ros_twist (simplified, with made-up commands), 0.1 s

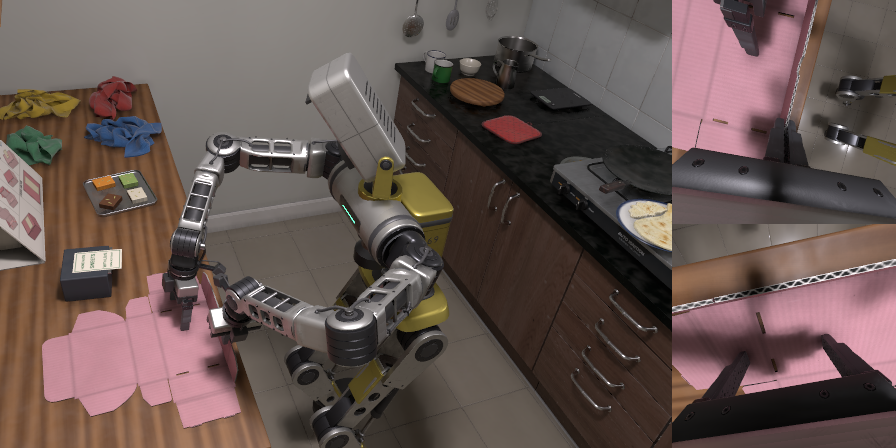R 507 -75 16, 14 1 -99, -5 100 0, 101. L 424 86 58, 10 -34 -94, -99 -3 -10, 3. Base. Camera 637 1042 1141, -34 -72 -60, -93 37 8

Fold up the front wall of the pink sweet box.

right_twist: {linear: {x: 0.000, y: 0.000, z: 0.000}, angular: {x: 0.00, y: 0.00, z: 0.00}}
right_gripper: {position: 0.101}
left_twist: {linear: {x: 0.056, y: 0.003, z: -0.005}, angular: {x: -0.04, y: 1.09, z: 0.07}}
left_gripper: {position: 0.000}
cmd_vel: {linear: {x: 0.000, y: 0.000}, angular: {z: 0.00}}
